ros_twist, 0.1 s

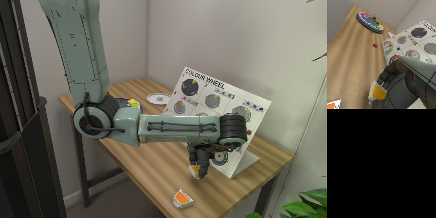R 420 62 58, 0 1 -100, -12 99 1, 35, tips 19 27 149, 31 81 150, 8 81 150, -14 50 70. Base. Camera 239 -565 615, 7 88 -47, 100 -5 5

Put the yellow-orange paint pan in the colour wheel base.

twist: {linear: {x: -0.007, y: 0.021, z: 0.009}, angular: {x: 0.00, y: 0.00, z: 0.00}}
gripper: {position: 0.020}
thumb: {thumb_x: 0.000, thumb_y: 0.000, thumb_z: 0.000}
index: {index_x: 0.000, index_y: 0.000, index_z: 0.000}
middle: {middle_x: 0.000, middle_y: 0.000, middle_z: 0.000}
ring: {ring_x: 0.000, ring_y: 0.000, ring_z: 0.000}
cmd_vel: {linear: {x: 0.000, y: 0.000}, angular: {z: 0.00}}
